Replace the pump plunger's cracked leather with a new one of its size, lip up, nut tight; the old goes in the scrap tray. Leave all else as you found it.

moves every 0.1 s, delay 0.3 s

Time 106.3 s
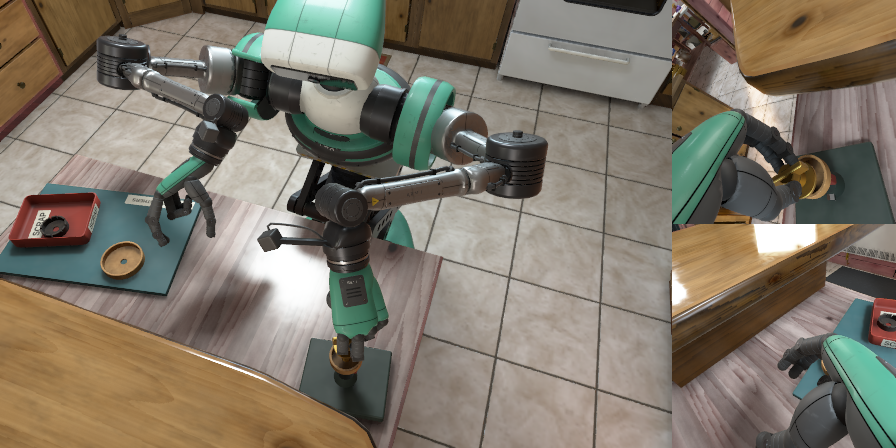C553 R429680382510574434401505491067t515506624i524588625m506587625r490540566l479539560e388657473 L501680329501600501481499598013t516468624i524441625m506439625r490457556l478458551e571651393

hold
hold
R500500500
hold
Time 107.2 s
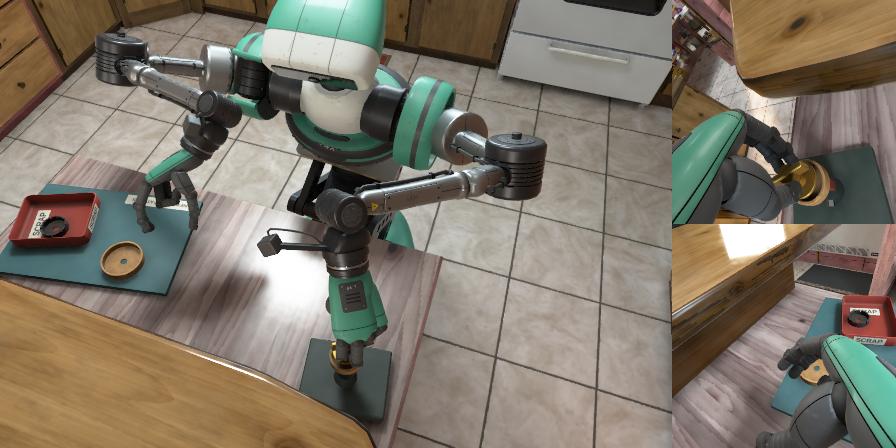C553 R424681386504574433400506500067t515506624i524588625m506587625r490540566l479539560e387658475 L501681329500600500481500598013t516468624i524441625m506439625r490457556l478458551e571652393

L501506500
L501504500
L500502500
hold
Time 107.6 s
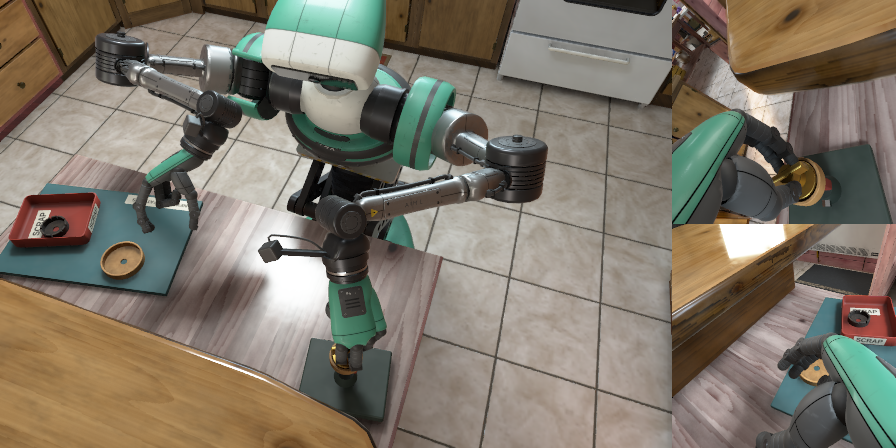C553 R424681386504574433400506500067t515506624i524588625m506587625r490540566l479539560e387658475 L501685328500600500481500598013t516468624i524441625m506439625r490457556l478458551e572653392

hold
L500499501500506500500t501493498i499504499m500503499
L500499501500512500500t500501500i500501500m500501500
L500499501500515500500i500499500m500499500
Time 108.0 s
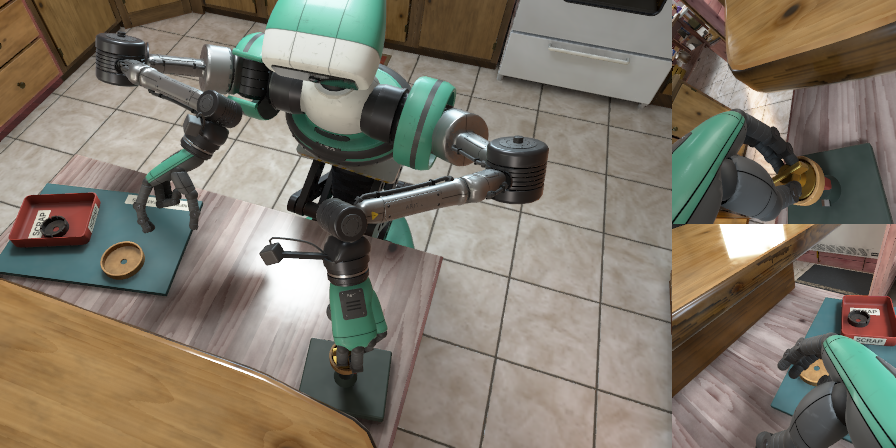C553 R424681386504574433400506500067t515506624i524588625m506587625r490540566l479539560e387658475 L502685328500600500481500598013t515468624i524441625m506439625r490457556l478458551e572653392

L500499500500513500500t500502500i500499500m500498500
L503498499500504501500t500502500i500498500m500497500
L509497496500494502500t499502500i500498500m500497500
L517497489500487503500t499508500i500490500m500492500r500502504l500501503e503505499
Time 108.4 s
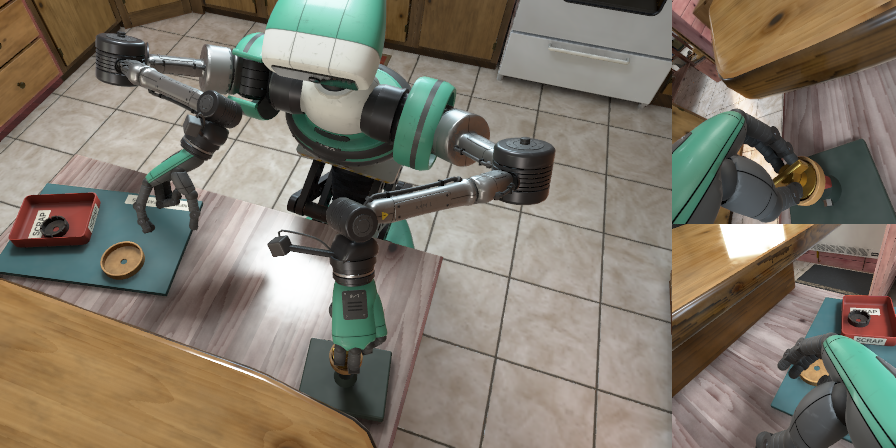C553 R424681386504574433400506500067t515506624i524588625m506587625r490540566l479539560e387658475 L502685328501600500498500600016t516470624i524439626m506438625r490457556l478458551e576654393

L521499482499484504500t499513500i500485500m500487500e502504499
L519500475499482505500t499516499i500485500m500487500r500502507l501502506e497504497
L511500472499482506500t498512498m500491500r500500504e488499495
L495501476498483505500r500500504l500500503e479498493
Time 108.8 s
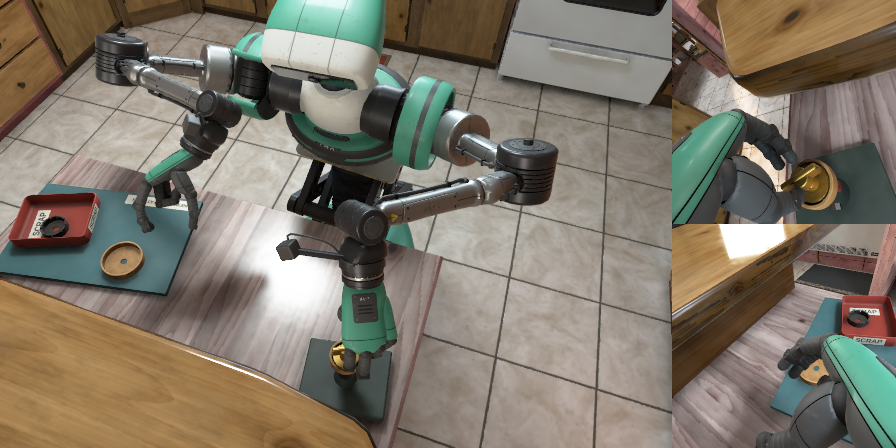C553 R424681386504574433400506500067t515506624i524588625m506587625r490540566l479539560e387658475 L507684324496600500484500599036t516480625i524430626m506430625r490458559l478459553e577656393

L482500485497485504500t499498499l500500502
L474500500498489503500t503496500r500500502l500500502
L472500514499494502500t507498501
L482500526t507500501r500501501
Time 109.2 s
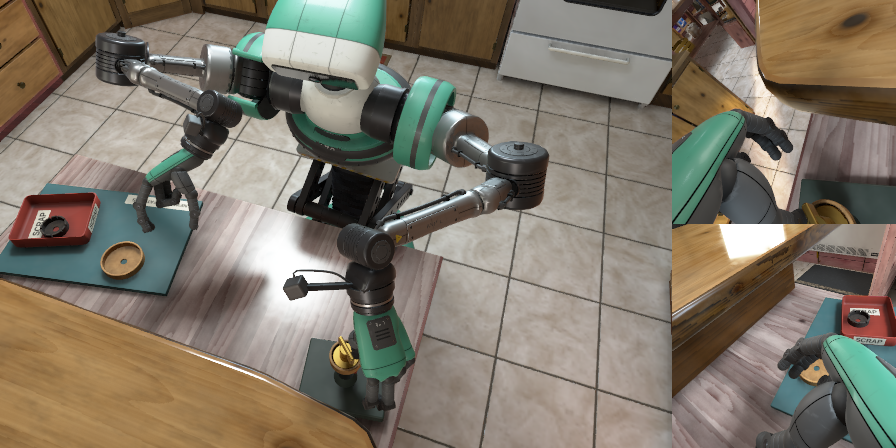C553 R424680386504574433400506500067t515506624i524588625m506587625r490540566l479539560e387658475 L507685315489599496461500592055t509491623i524421626m506421625r490459564l478460558e570655390

L496499532t505501501r500501501
L514499527t502501501
L526499517
L530500500t498499501
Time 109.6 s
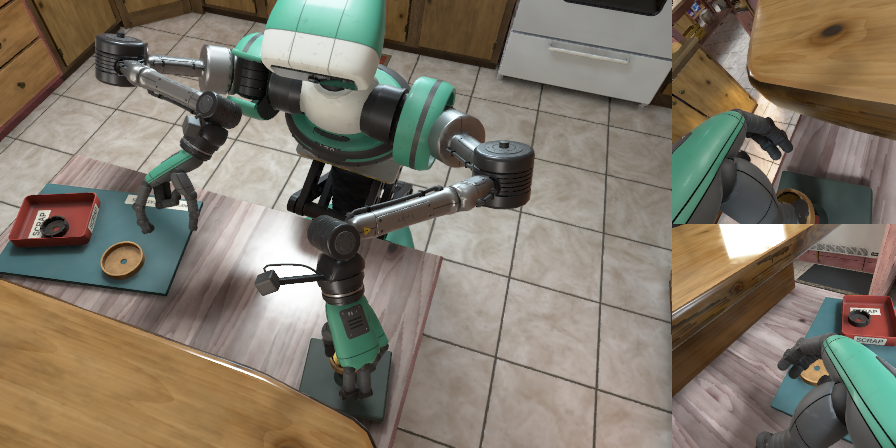C553 R424681386504574433400506500067t515506624i524588625m506587625r490540566l479539560e387658475 L499685323488599494457500590051t518487624i524421626m506421625r490459565l478461559e568653391

L527501486t496496501
L515501473t497493500
L501501468t499490500e485504492
L484502474t501491500
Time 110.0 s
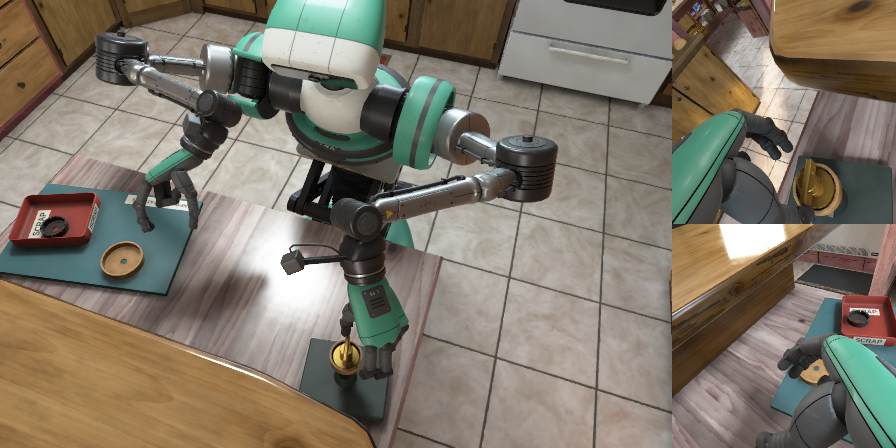C553 R424680387504574433400506500067t515506624i524588625m506587625r490540566l479539560e387658475 L510684325488599494457500590059t515494625i524421626m506421625r490460566l478461559e577654394

L474501485t502492500
L471499502499499500500t503493500
L475499516t504497500
L487499527
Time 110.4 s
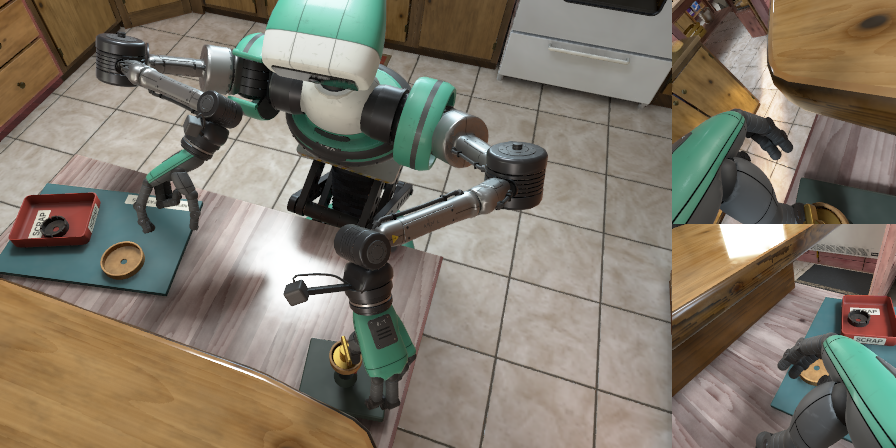C553 R424681386504574433400506500067t515506624i524588625m506587625r490540566l479539560e387658475 L506685315488599495457499590049t512485625i524421626m506421625r490460566l478461559e569655390

L502500530t503503500
L518500524t501505500
L527500513t500506500
L529500497t498507500e521508504
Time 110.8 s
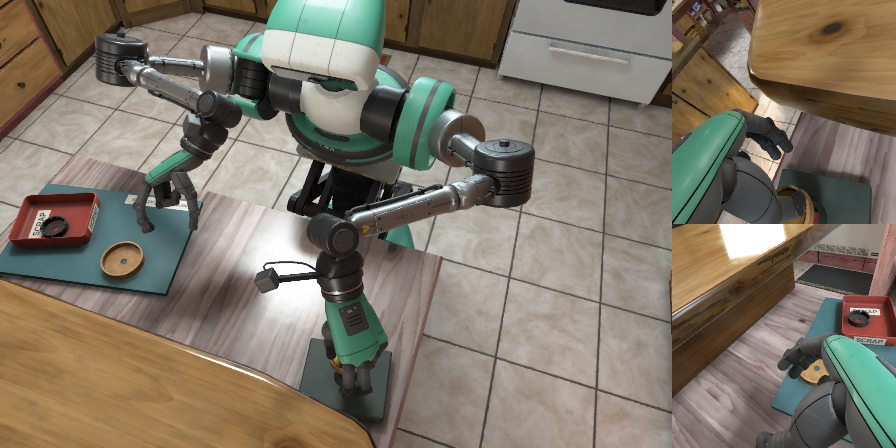C553 R424681386504574433400506500067t515506624i524588625m506587625r490540566l479539560e387658475 L500685324488599494456500590044t517479624i524421626m506421625r490460566l478461559e569653391

L525500484t496506500e511509500
L512500473t494503500
L498500470t494499500
L482500477t495495500
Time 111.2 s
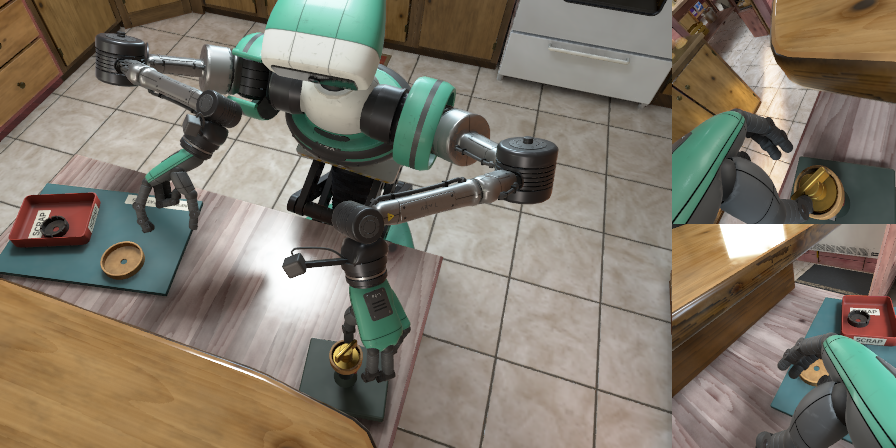C553 R424680386504574433400506500067t515506624i524588625m506587625r490540566l479539560e387658475 L510685324488599494456500590054t519489624i524421626m506421625r490460566l478461559e577655393

L472501488t500493500
L470500505t504494500
L475500519t506497500
L490499529t506500500
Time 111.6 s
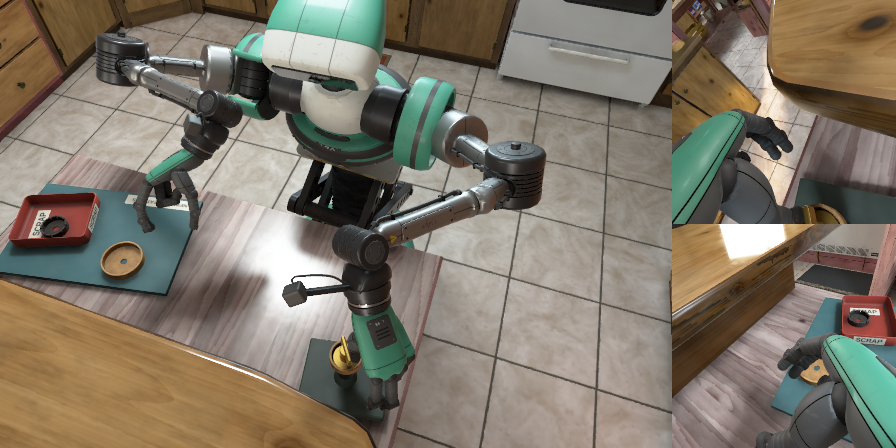C553 R424680386504574433400506500067t515506624i524588625m506587625r490540566l479539560e387658475 L506685315488599495456499590052t509488624i524421626m506421625r490460566l478461559e568655390

L505499530t505503500
L521499522t502504500
L528500510t500505500
L528500493t498505501e519509503
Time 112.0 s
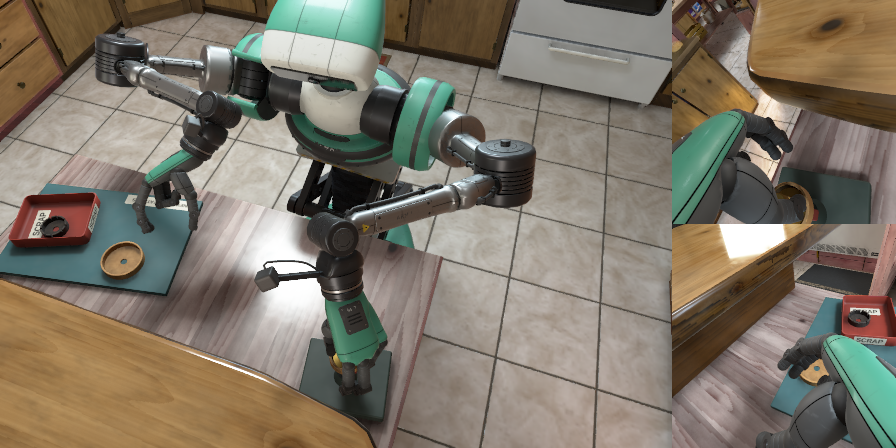C553 R424681386504574433400506500067t515506624i524588625m506587625r490540566l479539560e387658475 L500685324488599494456500590046t517482624i524421626m506421625r490460566l478461559e570653392

L522500480t496504501
L508501472t495501500
L494501471t495497500
L479501479t497494500
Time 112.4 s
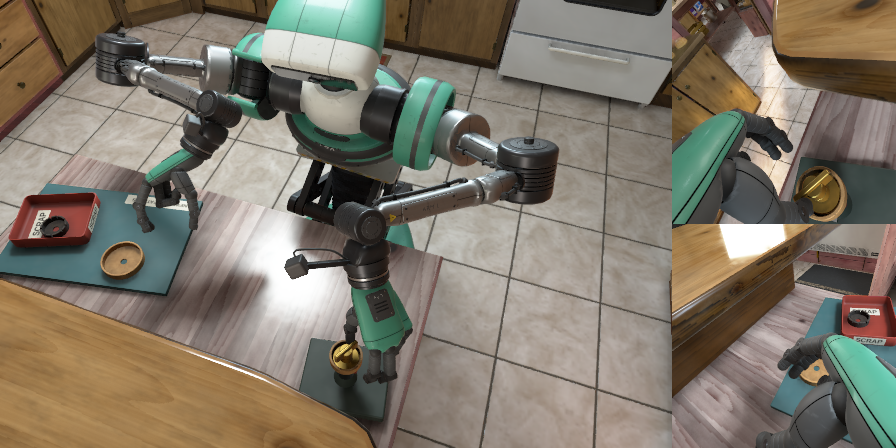C553 R424680386504574433400506500067t515506624i524588625m506587625r490540566l479539560e387658475 L510685323488599494456500590055t519491625i524421626m506421625r490460566l478461559e577655393

L471500492t501493500
L472500509499499500500t504494500
L480499522499498501500t505497500
L494499527499495502500t505501500
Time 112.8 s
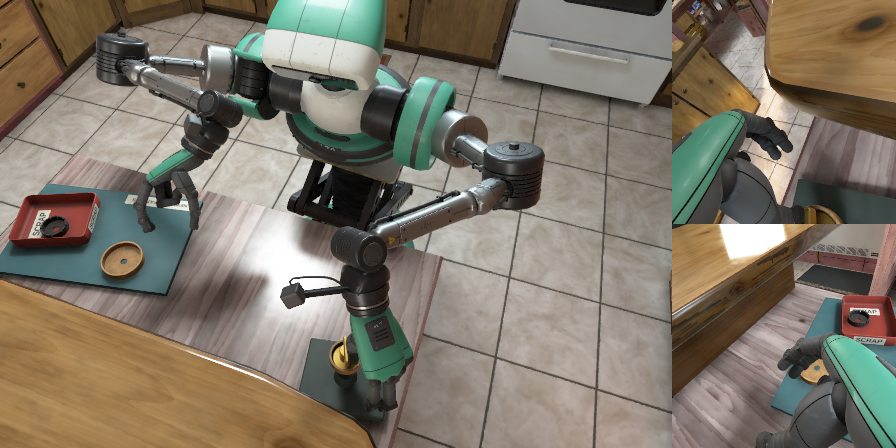C553 R424681386504574433400506500067t515506624i524588625m506587625r490540566l479539560e387658475 L505685315488599495456499590051t510487624i524421626m506421625r490460566l478461559e568654390

L506499525498491502500t503503500
L512500519498487503500t501506501
L513500515498486504500t497509501e510502502
L509500509498490502500t494510501
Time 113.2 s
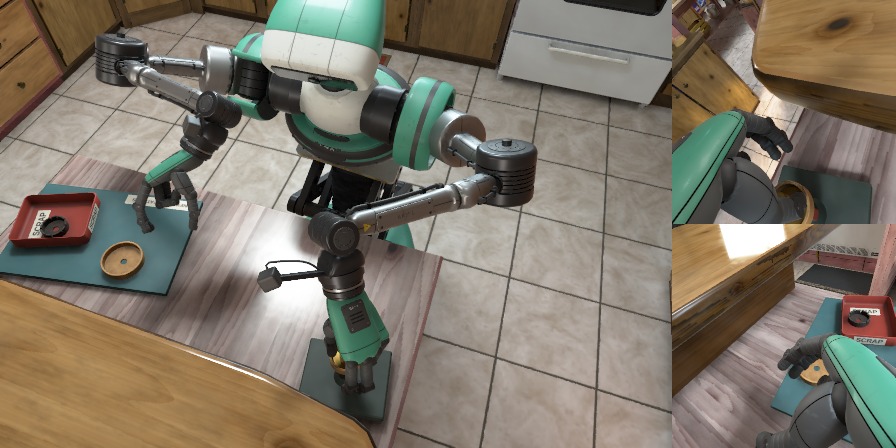C553 R424681386504574433400506500067t515506624i524588625m506587625r490540566l479539560e387658475 L501685324486599492450500587042t520478624i524421626m506421625r490460566l478461559e569653391

Lt492509500
Lt491508500
Lt490507499
L501500502t490506499
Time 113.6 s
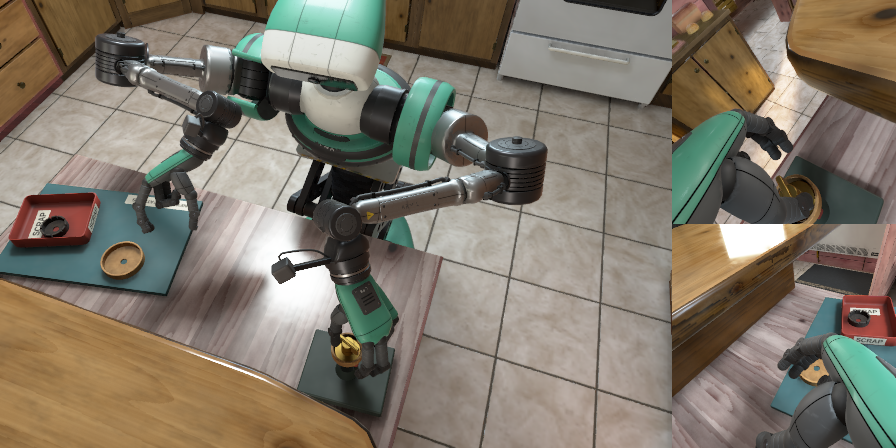C553 R424681386504574433400506500067t515506624i524588625m506587625r490540566l479539560e387658475 L504685327484598487438501579048t521484625i524421626m506421625r490460566l478461559e571653392

Lt490506499
Lt490505499
hold
Lt492503500
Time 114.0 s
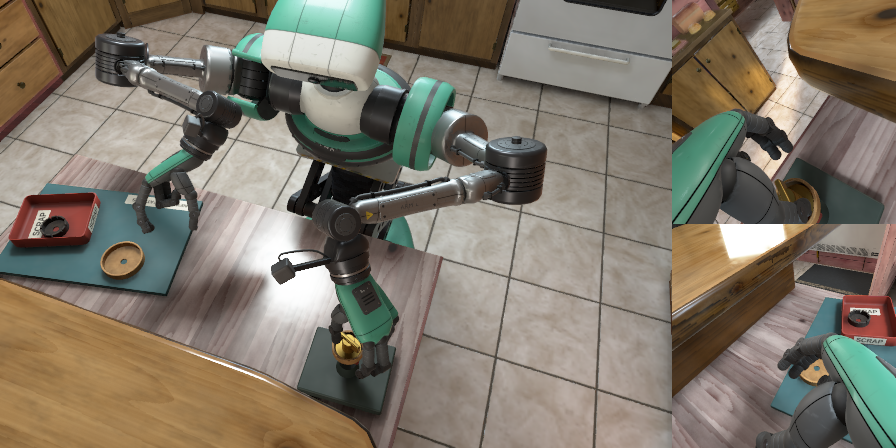C553 R424681386504574433400506500067t515506624i524588625m506587625r490540566l479539560e387658475 L504685327484598487438500579052t517487624i524421626m506421625r490460566l478461559e571653392

hold
Lt494502500
Lt494501500
hold
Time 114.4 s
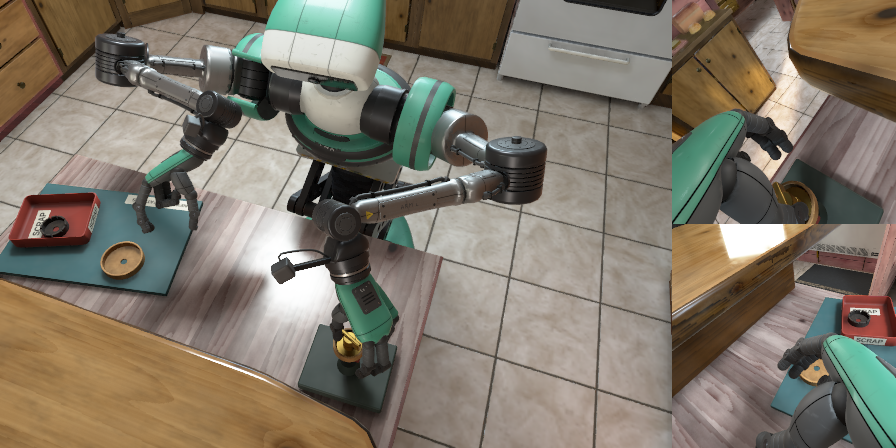C553 R424681386504574433400506500067t515506624i524588625m506587625r490540566l479539560e387658475 L504685327484598487438500579053t513489625i524421626m506421625r490460566l478461559e571653392

Lt496500499
L501500501500500500500t496499499
L500501502500497502500t497499499
L498502503499492503500
L499502505498488504500t499499500
L501501505497485505500
